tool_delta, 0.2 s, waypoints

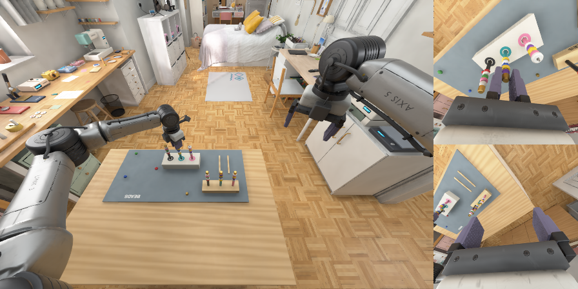R 256 274 308, 0 100 0, 85 0 -53, 94. L -196 534 472, 1 100 0, 72 -1 -70, 17. Base. Camera 704, 0 75 66, 100 0 0

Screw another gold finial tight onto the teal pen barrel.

R500500500 L500500500500500499511 B500500500
